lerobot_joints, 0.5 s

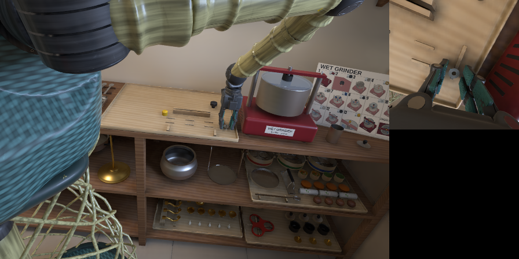R joints 102 27 41 98 98 46 22, 733 -140 31, 0 0 -100, 65 -76 -1, 36. Torso joints 787. Base. Camera -118 -574 581, 69 49 -54, 63 -77 10
{"j1.pos": 102.3, "j2.pos": 27.0, "j3.pos": 41.4, "j4.pos": 97.6, "j5.pos": 98.2, "j6.pos": 46.5, "j7.pos": 21.6, "grip.pos": 32, "t1.pos": 786.9, "forward.pos": 0.0, "left.pos": 0.0, "turn_left.pos": 0.0}

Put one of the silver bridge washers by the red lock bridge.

{"j1.pos": 102.3, "j2.pos": 26.9, "j3.pos": 41.4, "j4.pos": 97.4, "j5.pos": 98.4, "j6.pos": 46.7, "j7.pos": 21.5, "grip.pos": 16, "t1.pos": 786.9, "forward.pos": 0.0, "left.pos": 0.0, "turn_left.pos": 0.0}
